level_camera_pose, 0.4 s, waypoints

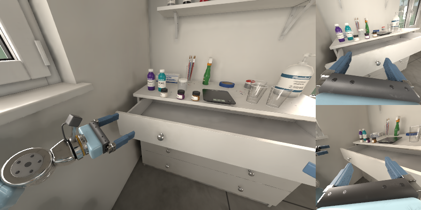R 393 238 167, -46 7 88, 88 -3 47, 94. L -129 249 313, 67 7 74, 70 29 -65, 94. Camera 1141, 0 46 89, 100 0 0
R598559292454507588588497547094 L468562328567507574570529435094

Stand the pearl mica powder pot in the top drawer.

R598551292454507588588497547094 L468554328567507574570529435094
